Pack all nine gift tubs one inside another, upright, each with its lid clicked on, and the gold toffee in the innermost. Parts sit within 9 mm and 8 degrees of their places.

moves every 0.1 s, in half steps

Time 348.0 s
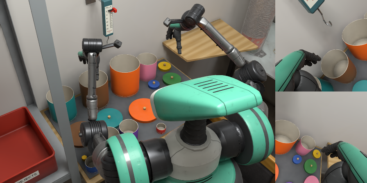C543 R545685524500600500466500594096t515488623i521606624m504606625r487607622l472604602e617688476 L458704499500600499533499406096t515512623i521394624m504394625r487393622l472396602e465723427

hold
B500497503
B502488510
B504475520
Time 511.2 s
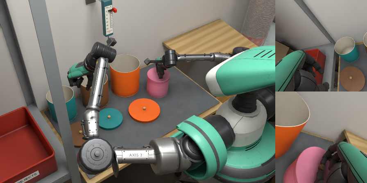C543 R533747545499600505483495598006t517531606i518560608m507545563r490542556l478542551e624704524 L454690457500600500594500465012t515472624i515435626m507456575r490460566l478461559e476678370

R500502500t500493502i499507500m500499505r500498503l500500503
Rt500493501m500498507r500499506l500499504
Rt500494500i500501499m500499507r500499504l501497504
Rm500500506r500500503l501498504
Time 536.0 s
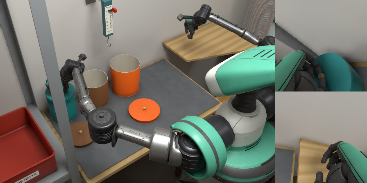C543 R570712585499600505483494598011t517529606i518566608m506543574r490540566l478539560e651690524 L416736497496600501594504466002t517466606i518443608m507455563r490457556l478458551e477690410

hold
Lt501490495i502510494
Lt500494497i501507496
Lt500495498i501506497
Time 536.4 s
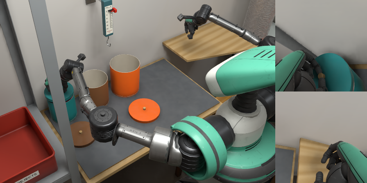C543 R571712585499600506483494598011t517529606i518566608m506543574r490540566l478539560e651690524 L415736498495600502594505466002t517466606i518443608m507455563r490457556l478458551e478691411

hold
L499500503
L499500503t501495497
hold
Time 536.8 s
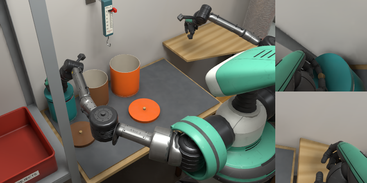C543 R571712585499600505483494598011t517529606i518566608m506543574r490540566l478539560e651690524 L415736498495600502594505466003t517466606i518442608m507455563r490457556l478458551e478691412

hold
L504506499
L506514498
L504518499
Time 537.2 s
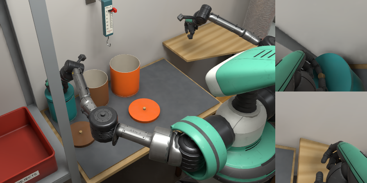C543 R571712585499600505483494598011t517529606i518566608m506543574r490540566l478539560e651690524 L415738498495600502594505466003t518466606i518442608m507455563r490457556l478458551e478691411

L502518499
L500518500
L500518500
L500518500
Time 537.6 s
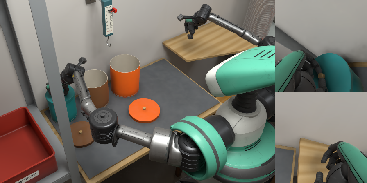C543 R571712585499600505483494598011t517529606i518566608m506543574r490540566l478539560e651690524 L415742498495600502594505466003t518466606i518442608m507455563r490457556l478458551e478693411

L502518499
L502520499
L500526500t500494497i501508496
L500532500t501493497i502510496
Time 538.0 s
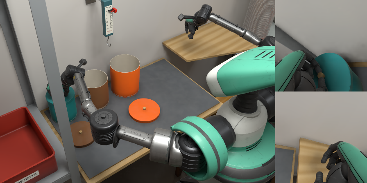C543 R571712585499600506483494598011t517529606i518566608m506543574r490540566l478539560e651690524 L416743498494600503594506466002t518466605i518441607m507455563r490457556l478458551e478694411

L500538500t501492497i502511496
Lt501491496i502512494
Lt501490496i502513494
hold
L498536501
hold
L498528501
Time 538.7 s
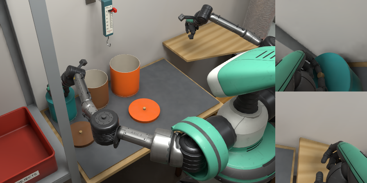C543 R571712584498600506483494598011t517529606i518566608m506543574r490540566l478539560e651690524 L416743498494600503594507466002t517465604i518441607m507455563r490457556l478458551e478694411

L499520503
L499510503
L499500503
L501486502
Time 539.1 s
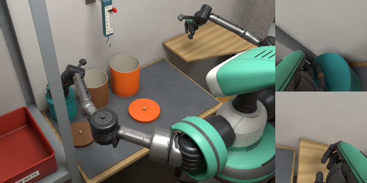C543 R571712585499600506483494598011t517529606i518566608m506543574r490540566l478539560e651690524 L416743498495600502594505466002t518466605i518442608m507455563r490457556l478458551e478694411

L501470502500504500500e497480499
L501438502500512500500t501488494
L502412499500518500500
L504394501500524500500
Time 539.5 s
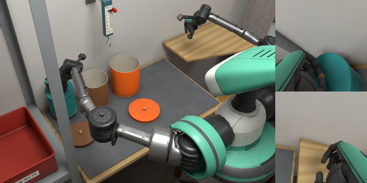C543 R570712585499600505483494598011t517529606i518566608m506543574r490540566l478539560e651690524 L415733498496600502591505459002t517466606i518443608m507455563r490457556l478458551e477689410

L505390502501530502500
L508392506501534502500
L512402509500534500500
L515414512500532500500
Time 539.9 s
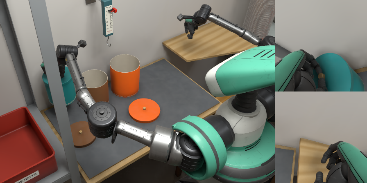C543 R570712585499600505483494598011t517529606i518566608m506543574r490540566l478539560e651690524 L417712499496600503579505439002t517466606i518443608m507455563r490457556l478458551e478682409

L520428514500528500500
L526448518500524500500
L533464522500522500500e508482510
L542484530500522500500e506490506
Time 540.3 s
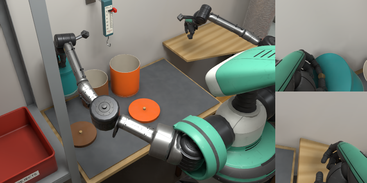C543 R570712585499600505483494598011t517529606i518566608m506543574r490540566l478539560e651690524 L422701503496600504567505426002t517466606i518443608m507455563r490457556l478458551e479678413

L553494536502524499500
L562500544502528499500
L568500548500530500500
L573500551500530500500
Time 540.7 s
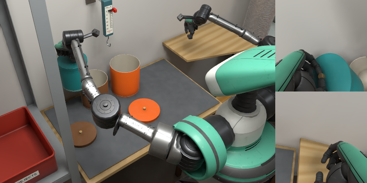C543 R570712585499600505483494598011t517529606i518566608m506543574r490540566l478539560e651690524 L434701512497600505551506414002t517466606i518443608m507455563r490457556l478458551e481679415

L573500551499526498500
L567498544499520498500
L553498534500514500500
L538498525502510499500
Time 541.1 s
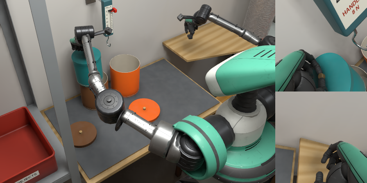C543 R571712585499600505483494598011t517529606i518566608m506543574r490540566l478539560e651690524 L447701522498600504537505407002t517466606i518443608m507455563r490457556l478458551e483680421

L528496518502508499500e506492511
L514496510
hold
hold
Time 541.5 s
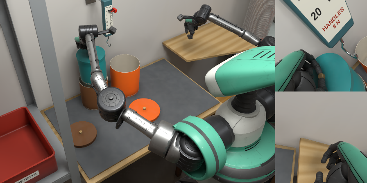C543 R570712585499600505483494598011t517529606i518566608m506543574r490540566l478539560e651690524 L451702524498600505534505406002t517466606i518443608m507455563r490457556l478458551e484679422

hold
hold
L501496497
hold
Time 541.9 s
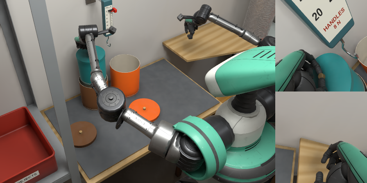C543 R570712585499600505483494598011t517529606i518566608m506543574r490540566l478539560e651690524 L451702524498600505534505406002t517466606i518443608m507455563r490457556l478458551e484679422

hold
hold
L501498497
L501500496
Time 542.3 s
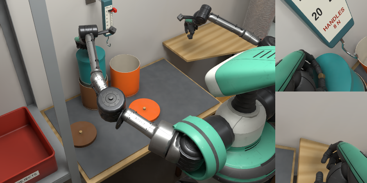C543 R570712585499600505483494598011t517529606i518566608m506543574r490540566l478539560e651690524 L451702524498600505534505406002t517466606i518443608m507455563r490457556l478458551e484679422

L499500496t502488493
L499500496
L501500496
L501502496
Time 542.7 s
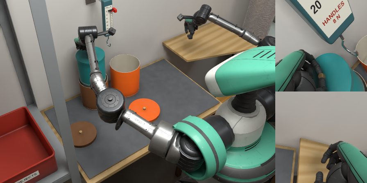C543 R570712585499600505483494598011t517529606i518566608m506543574r490540566l478539560e651690524 L450703524498600505534505406002t518466606i518443608m507455563r490457556l478458551e483679421

L501508496
L501518497
L502528499
L502538499
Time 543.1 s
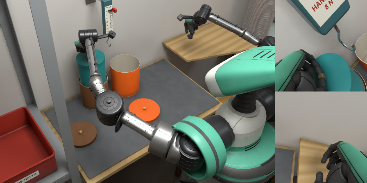C543 R570712585499600505483494598011t517529606i518566608m506543574r490540566l478539560e651690524 L450707523498600505534505406002t518466606i518443608m507455563r490457556l478458551e482682420

L502554499
L504570499
L504580499
L504580499
